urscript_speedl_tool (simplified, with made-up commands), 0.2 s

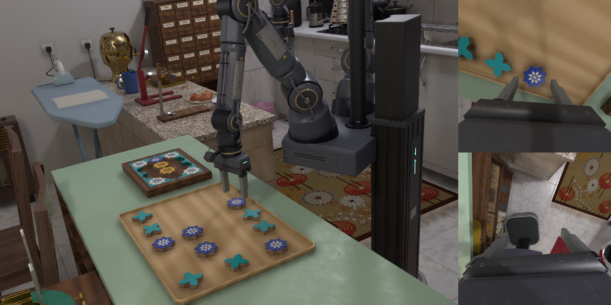R 181 377 1986, 0 100 0, 64 0 77, 110. L -51 638 1305, 0 100 0, -69 0 72, 67. Base. Camera 694, -4 36 93, 99 11 0

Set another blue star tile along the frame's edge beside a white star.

right: speedl(in_tool([0.000, 0.000, 0.000, 0.00, 0.00, 0.00]), a=5)
right: rq_move(0)
left: speedl(in_tool([-0.003, 0.002, 0.058, 0.00, 0.00, 0.00]), a=5)
left: rq_move(101)
set_base([0.000, 0.000, 0.00])
